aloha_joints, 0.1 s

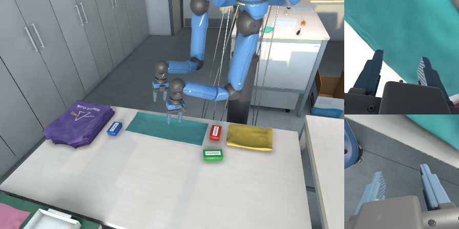R joints -18 0 115 -4 -105 -67, 443 -112 885, 18 -2 -98, 98 -11 18, 55. L joints -14 1 113 -2 -105 -84, 458 130 886, 17 -1 -99, -98 12 -17, 54. Torso joints 704. Base. Camera 823 1028 1713, -29 -72 -63, -90 43 -8
[-0.239, 0.026, 1.980, -0.030, -1.836, -1.461, 0.58, -0.322, 0.000, 2.004, -0.075, -1.837, -1.161, 0.58, 0.704, 0.000, 0.000, 0.000]

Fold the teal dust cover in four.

[-0.217, 0.063, 1.914, -0.008, -1.824, -1.563, 0.58, -0.372, 0.023, 1.949, -0.090, -1.833, -1.027, 0.58, 0.704, 0.000, 0.000, 0.000]
